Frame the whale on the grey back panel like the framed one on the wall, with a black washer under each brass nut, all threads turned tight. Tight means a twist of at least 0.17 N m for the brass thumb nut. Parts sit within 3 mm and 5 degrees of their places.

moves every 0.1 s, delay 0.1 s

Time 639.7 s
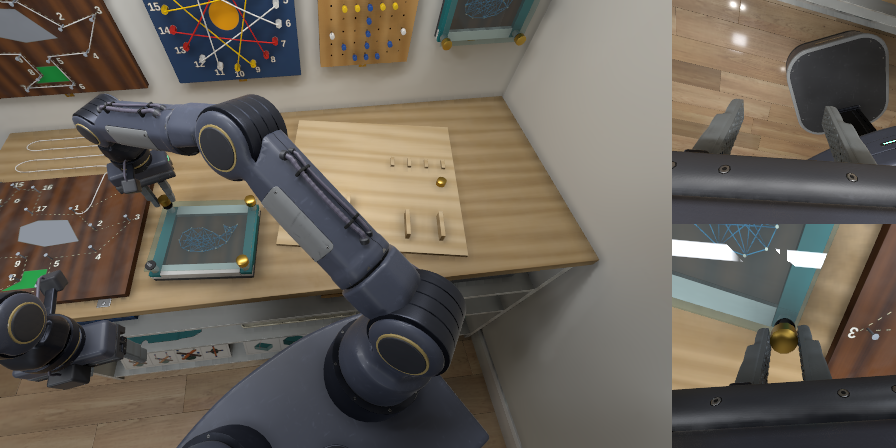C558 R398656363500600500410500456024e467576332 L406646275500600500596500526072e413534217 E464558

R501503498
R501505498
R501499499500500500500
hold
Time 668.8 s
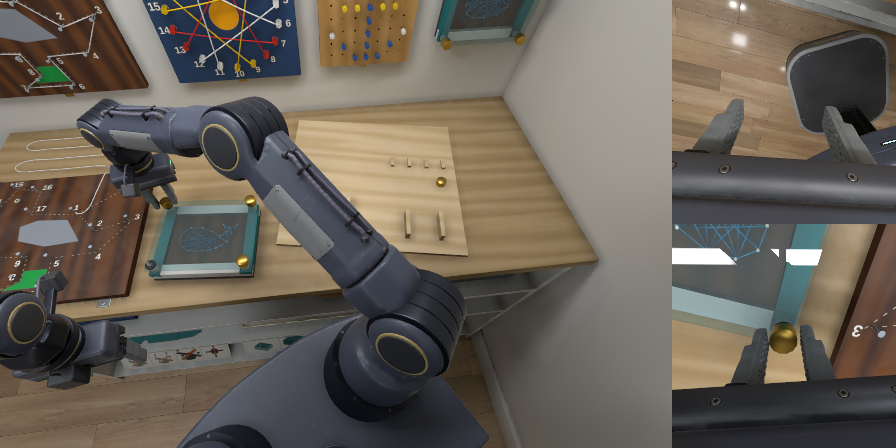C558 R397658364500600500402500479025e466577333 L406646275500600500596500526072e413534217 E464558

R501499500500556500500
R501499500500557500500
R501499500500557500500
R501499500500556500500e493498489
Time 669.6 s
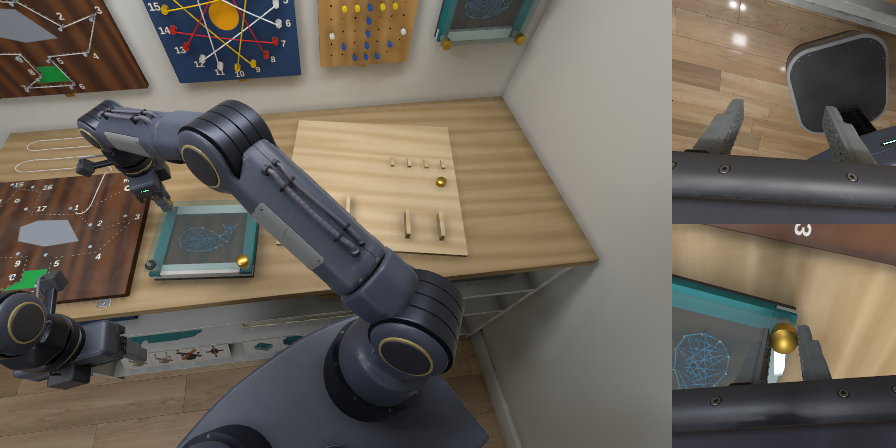C558 R398658364500600501481499598024e462575326 L406646275500600500596500526072e413534217 E464558

R501499500499557500500
R501499500499556500500
R501500500500555500500
R501500500500556500500
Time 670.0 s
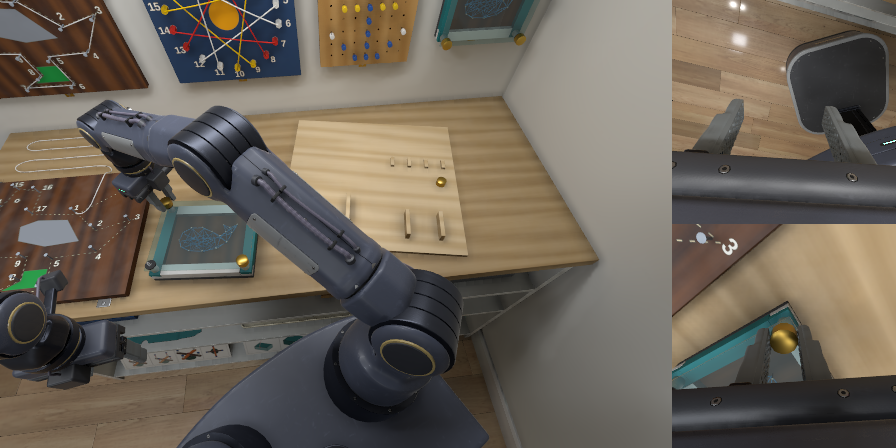C558 R398658364500600500558500581024e460576323 L406646275500600500596500526072e413534217 E464558

R501500500500555500500
R501500500500556500500
R501500500500557500500
R501500500500556500500
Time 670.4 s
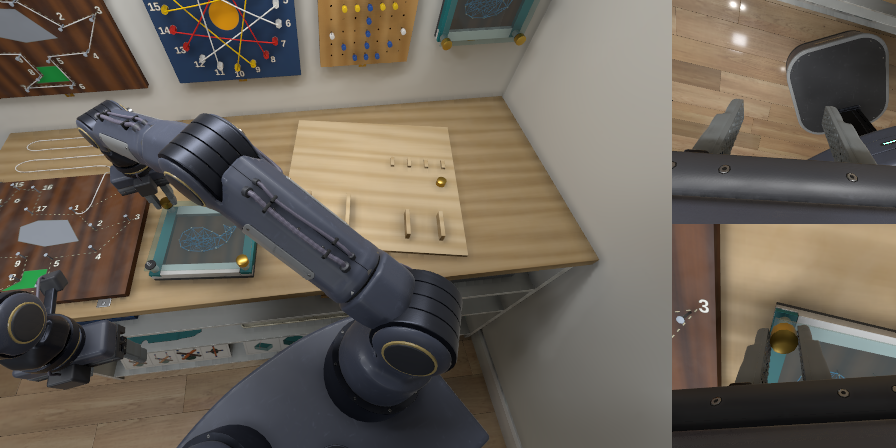C558 R397658364500600500599500516024e458576320 L406646275500600500596500526072e413534217 E464558

R501500500500556500500
R501500500500556500500
R501500500500556500500
R501500500500557500500e493506491
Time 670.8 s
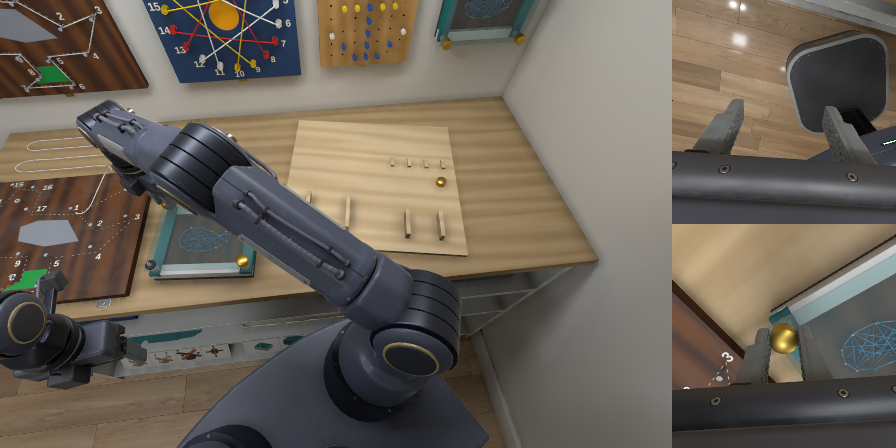C558 R397658364500600500580500440024e456577317 L406646275500600500596500526072e413534217 E464558

R502500499500556500500
R501500499500557500500
R502500499499554500500
R501500499499536500500
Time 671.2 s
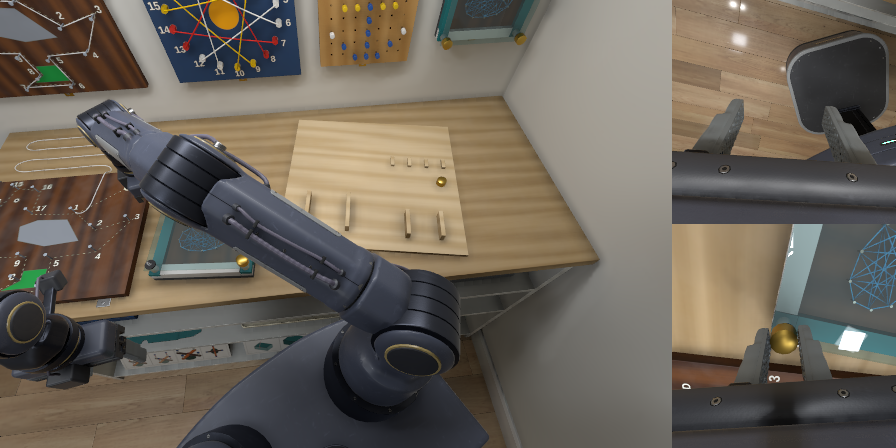C558 R397658364500600500514500401025e454578314 L406645275500600500596500526072e413534217 E464558

hold
hold
hold
R502500499500499500510
R502500499500494500505
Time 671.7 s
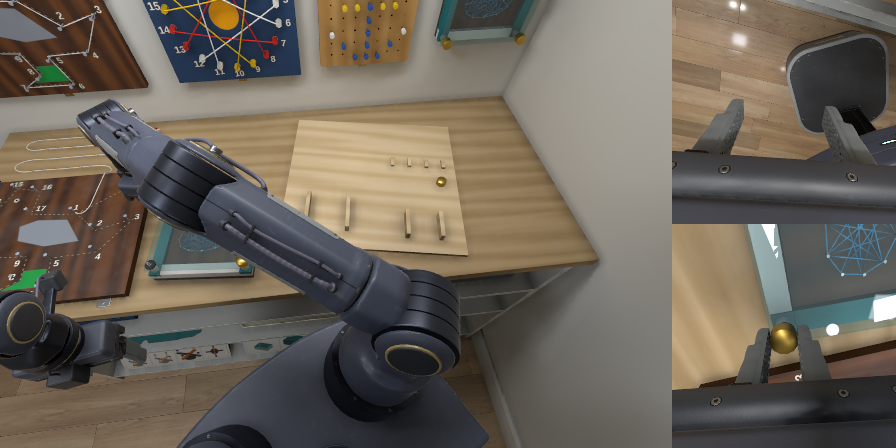C558 R397658364500600499493499400024e454578313 L406645275500600500596500526072e413534217 E464558

R502500499500476500500
R501500500500458500500
R501499500500449500500
R501498500500447500500
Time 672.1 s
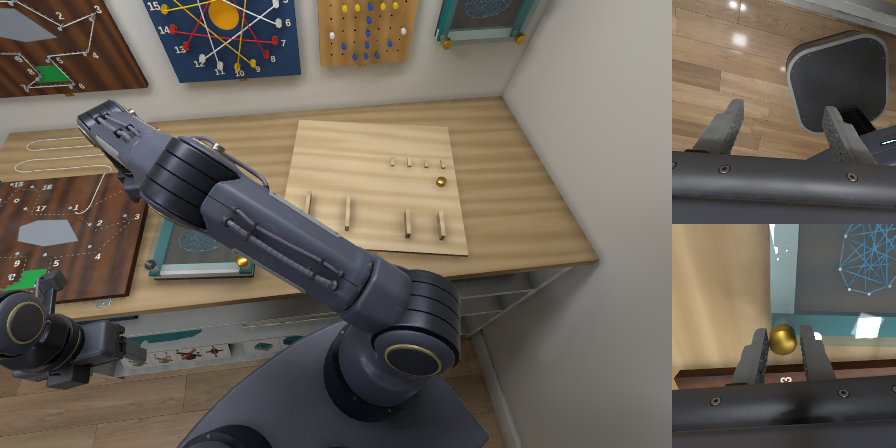C558 R398658364501600499532499405029e455578315 L406645275500600500596500526072e413534217 E464558

R501499500500447500500
R501499501500447501500
R501499500500447501500
R502499500501448500500
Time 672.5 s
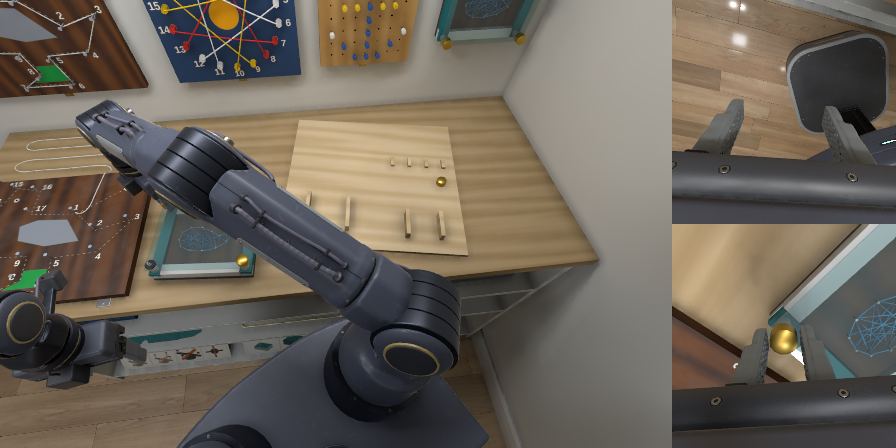C558 R398658364500600500589499454029e457577318 L406645275500600500596500526072e413534217 E464558

R502499500501448500500e502499504
R501499500500447500500
R501499499500447500500
R501499499500452500500
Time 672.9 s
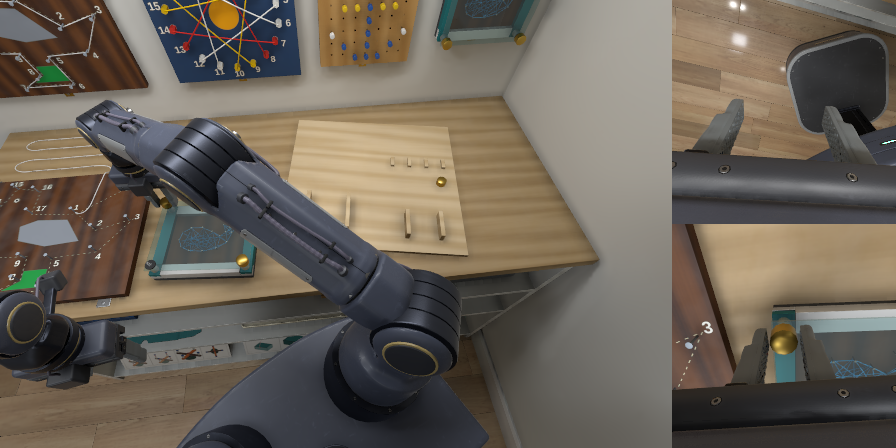C558 R398658364501600500596499526029e458576320 L406645275500600500596500526072e413534217 E464558

R502499500500468500500
hold
hold
hold
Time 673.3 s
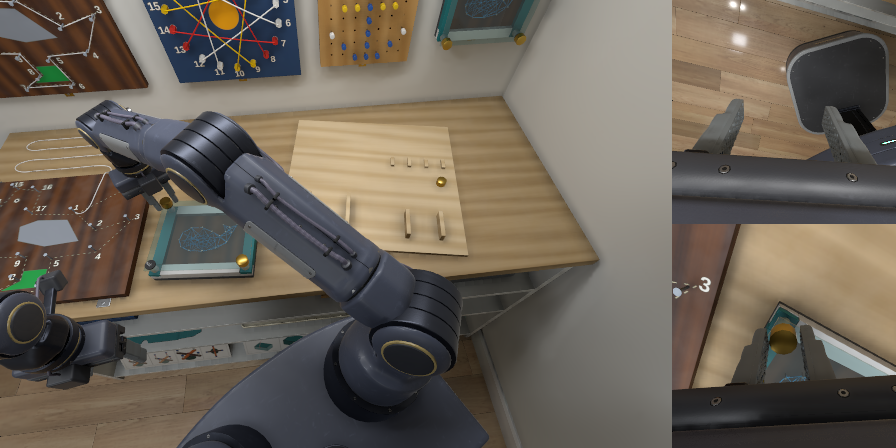C558 R398658364501600501580499560029e459576321 L406645275500600500596500526072e413534217 E464558

R501499499500502500471
R501499499500507501500
R501499499500521501500
R501499500500536500500
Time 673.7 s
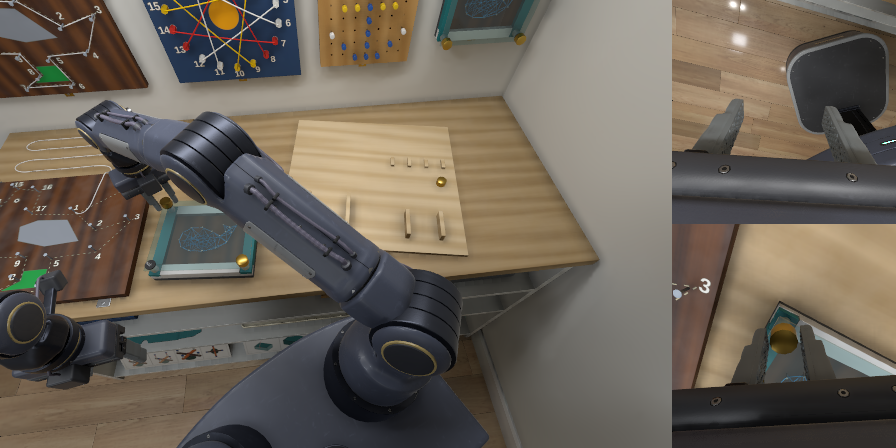C558 R398658364500600501584500554029e459575321 L406645275500600500596500526072e413534217 E464558

R501500499500545500500
R501500500500547500500
R501500499499548500500
R501500500499546500500
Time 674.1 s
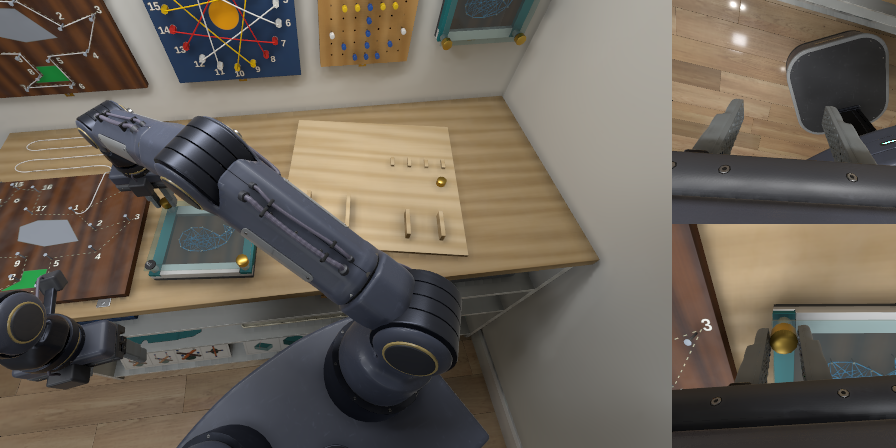C558 R398658364500600500600500495025e457576319 L406645275500600500596500526072e413534217 E464558

R501500499500540500500
R501500499500532500500
R501499500500521500500
R502499500500511500500
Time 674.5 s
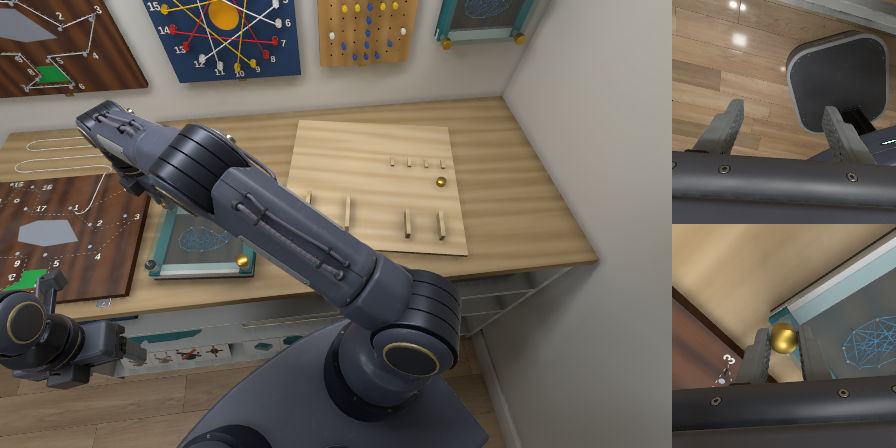C558 R397658364500600500584500446025e456577317 L406645275500600500596500526072e413534217 E464558

R502499500500506500500
R502499500500505500500
R501499500500505500500
R501499500500505500500
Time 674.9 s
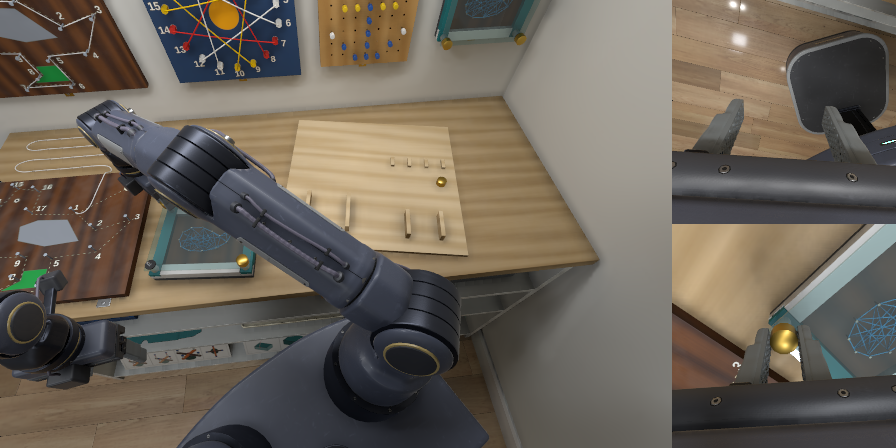C558 R398658364500600500579500438024e456577317 L406646275500600500596500526072e413534217 E464558

R501499499500506500500
R501499499500507500500
R501499499500505500500
hold
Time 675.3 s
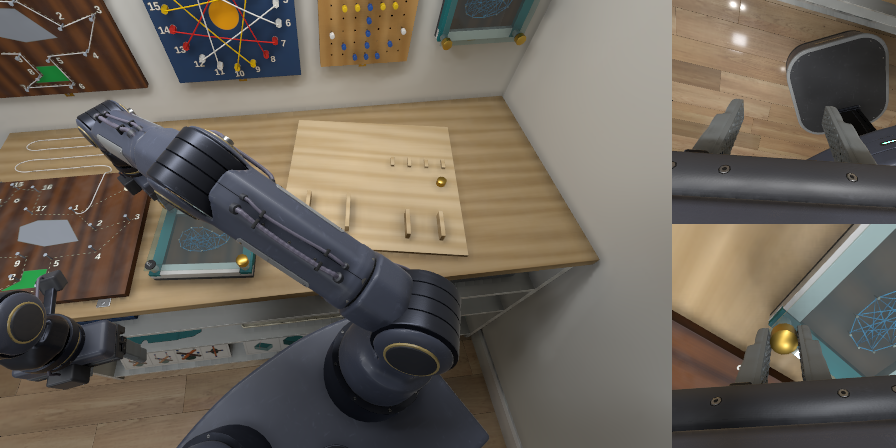C558 R398658364501600500573499432024e456577317 L406645275500600500596500526072e413534217 E464558

hold
R501499500500512500500
R501499500500522500500
R501499500500521500500
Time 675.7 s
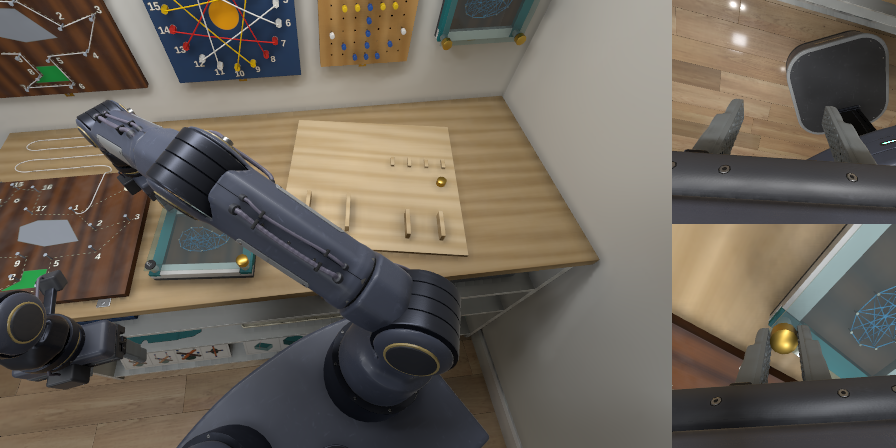C558 R398658364501600499566499425024e456578316 L406645275500600500596500526072e413534217 E464558

R501499499500513500500
hold
hold
hold
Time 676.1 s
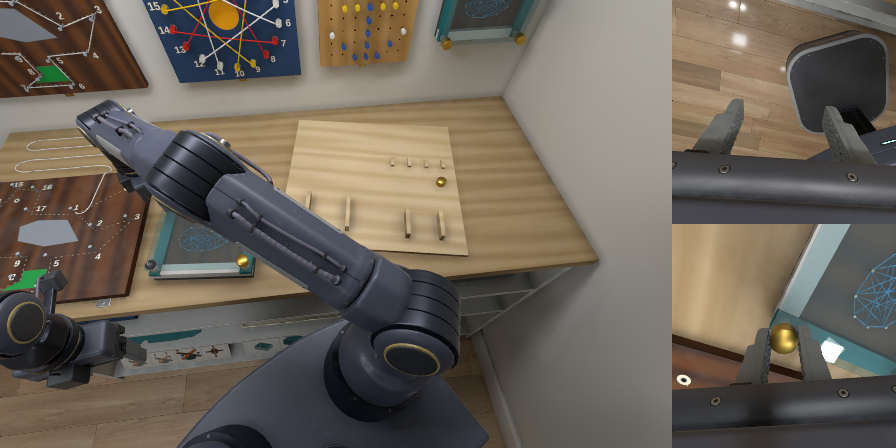C558 R398658364501600500553499415024e455578316 L406645275500600500596500526072e413534217 E464558

R502499500500501500510
hold
hold
hold
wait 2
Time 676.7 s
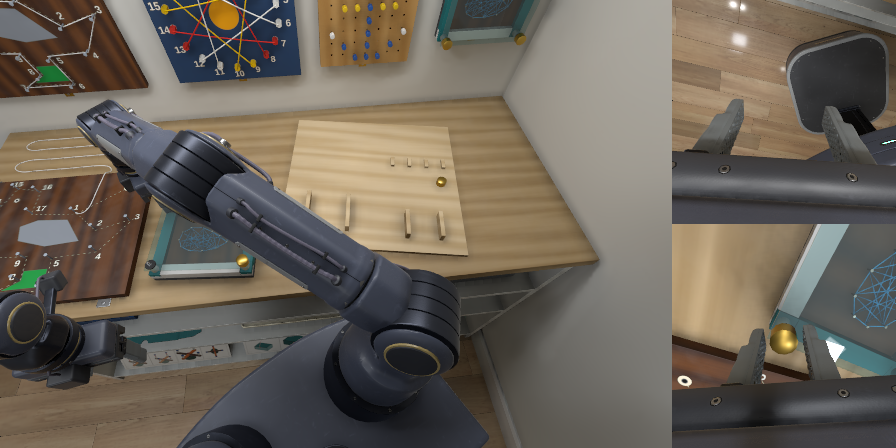C558 R398658364501600499553499415034e455578316 L406645275500600500596500526072e413534217 E464558

R501496499
R501490499
R509485501501498501500
R525483504501496501500e511474493
R542487506500494501500
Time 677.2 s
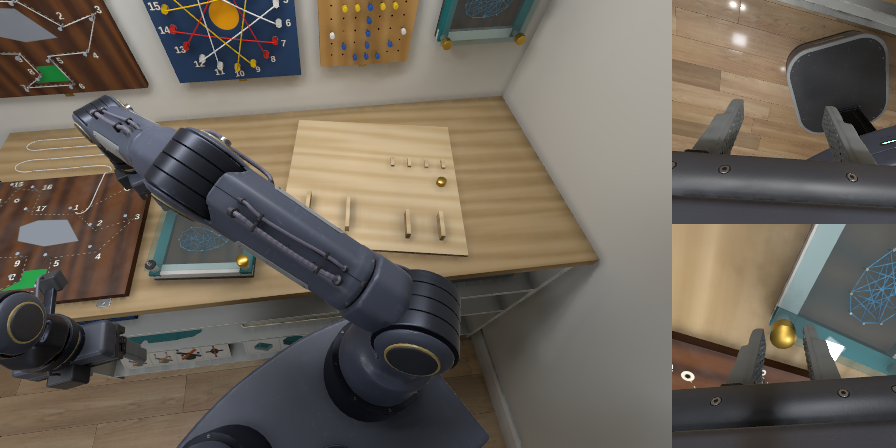C558 R400654364500600500554500416034e458572314 L406646275500600500596500526072e413534217 E464558

R553493507500492500500
R559498509500491500500
R559499508500491500500
R560499508500491500500
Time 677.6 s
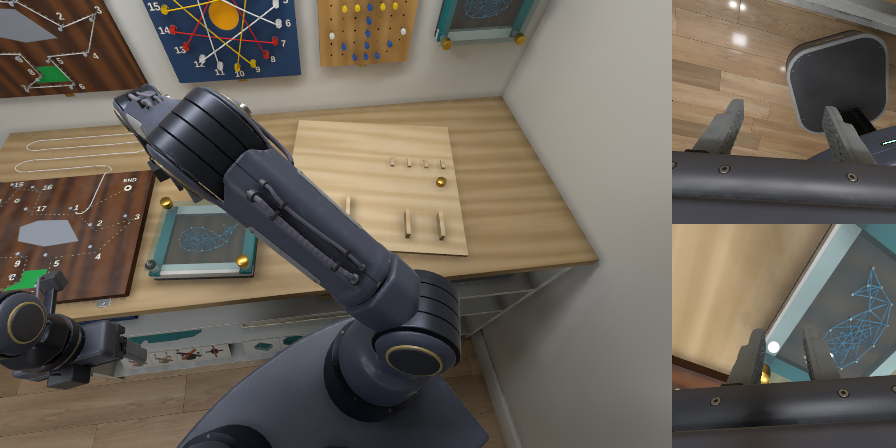C558 R421652367499600500563501422034e469557314 L406646275500600500596500526072e413534217 E464558

R559499508500491499500
R560500509500491499500
R560500509500491499500
R559499509500491500500
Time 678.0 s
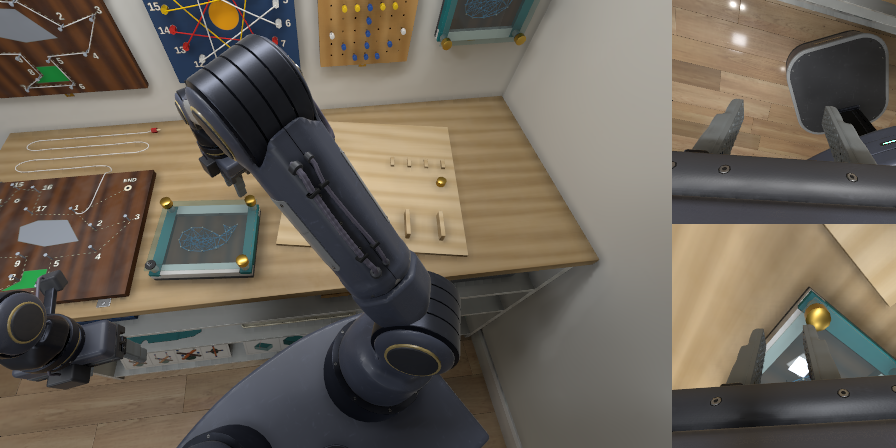C558 R445652371500600500573500431034e483548317 L406646275500600500596500526072e413534217 E464558

R560499509500491500500
R559499508500491500500
R559499508500491499500
R559499509500491499500
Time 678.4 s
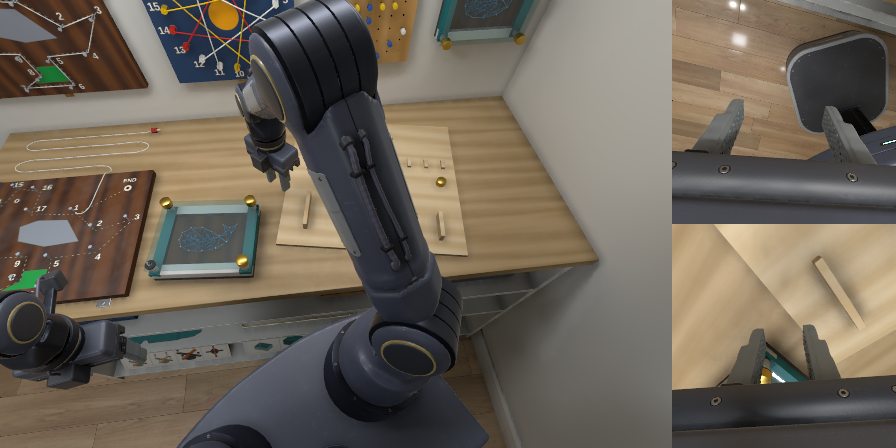C558 R469652374499600500581501442034e497542320 L406646275500600500596500526072e413534217 E464558

R560499509500491500500
R559499508500491500500
R560499508500491500500
R559500508500491499500
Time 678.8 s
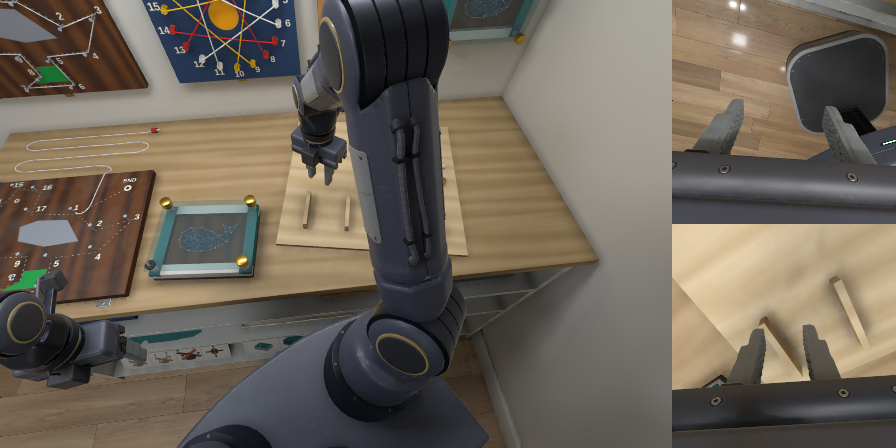C558 R494652378499600500588500453034e512540323 L406646275500600500596500526072e412534217 E464558

R559500509500491499500
R559499508500491500500
R559499508501491500500
R559499508501491500500
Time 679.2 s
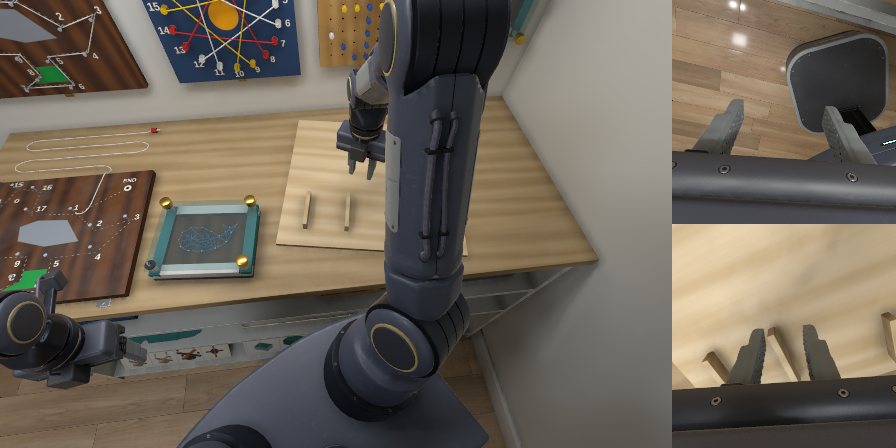C558 R518652382499600500594501465034e524540325 L406646275500600500596500526072e412534217 E464558

R558499508500491499500
R559499509500491499500
R559500509500491500500
R559501508500491500500
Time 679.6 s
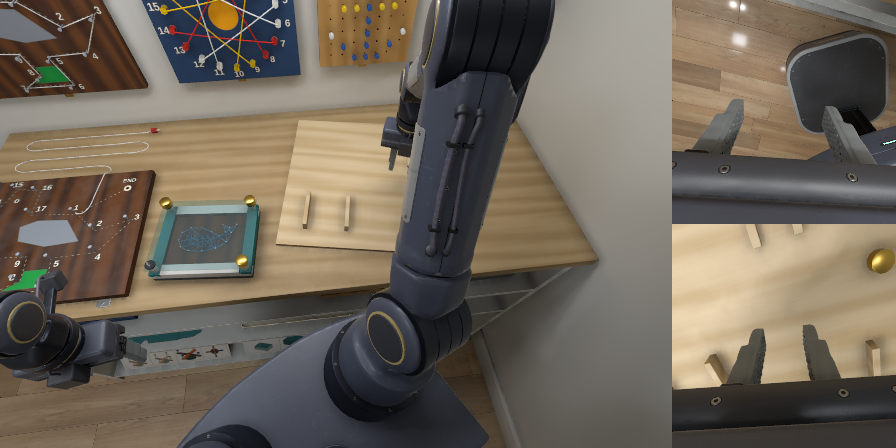C558 R542652385500600500597500477034e533542328 L406646275500600500596500526072e412534217 E464558

R558502508500491500500
R549511506501492499500
R534527504501495499500
R516533502500497500500
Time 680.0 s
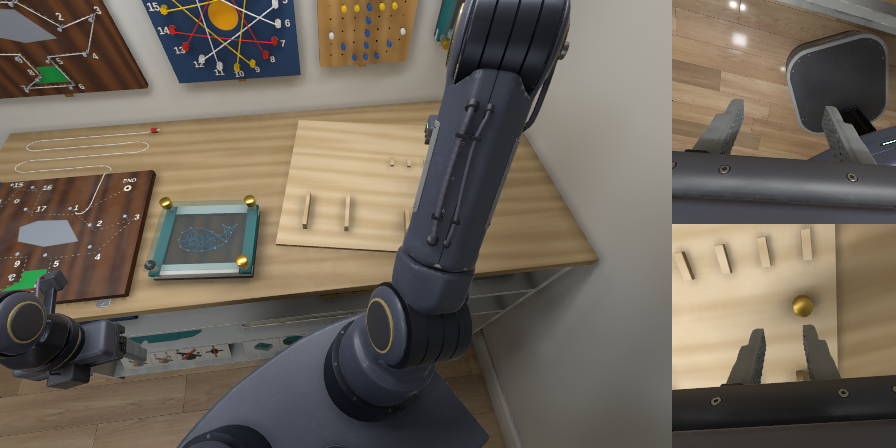C558 R564655389500600500599500488034e539548335 L406645275500600500596500526072e412534217 E464558

R505526500
R501514499
hold
hold
